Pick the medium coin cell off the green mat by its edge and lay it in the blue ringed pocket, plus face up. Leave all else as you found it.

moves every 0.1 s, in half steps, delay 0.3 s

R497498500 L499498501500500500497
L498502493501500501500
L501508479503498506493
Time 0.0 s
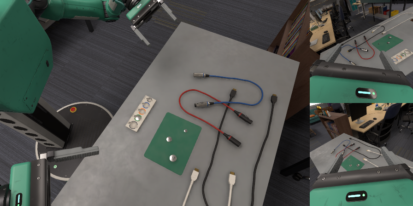C561 R474589260591530527530496405110e375635197 L501616382563526427425544451110e432665480

L503516453506496511500
R499498501 L504526426508496518492
L506534409509496522500
L504538402511494524493
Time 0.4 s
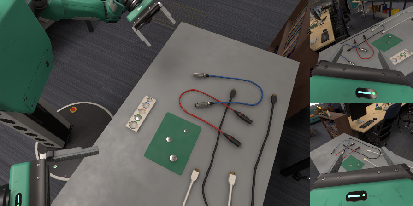C561 R474589260591530527530496405110e375635197 L502617378563530428424542451100e434665478

L504540402512494525500
L504540402512494525492
L504542402511494524500
L503542404511494524492
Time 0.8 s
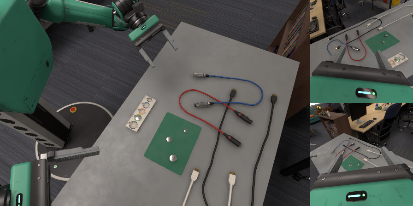C561 R474589260591530527530496405110e375635197 L504625358559545433419533451085e447665462

L503546407512496525500
L502548408512496525492
L502554411511494524500e516496405
L502558414512494522500e507498408
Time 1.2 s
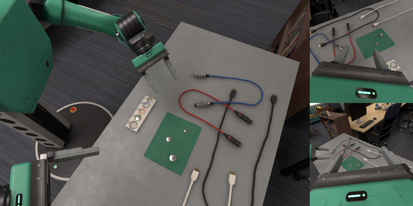C561 R474589260591530527530496405110e375635197 L505635337552561440416522450069e458662441

L503564421512494522500e503498415
L504570429511494524500
L501572446509496522500
L500564465506496517500
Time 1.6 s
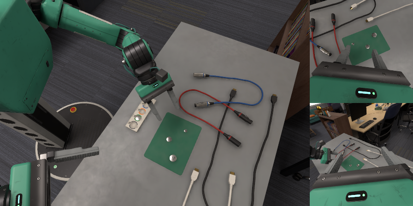C561 R474589260591530527530496405110e375635197 L507647317542574448415511448061e462661421

L501550482505496513500
L500532494504498507500
R497498503 L499516499
L499504501500500500500
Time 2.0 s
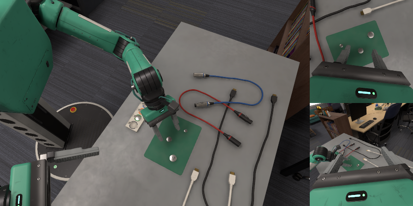C561 R474589260591530527530496405110e375635197 L508662306531583454416501445061e461661408

hold
hold
hold
hold
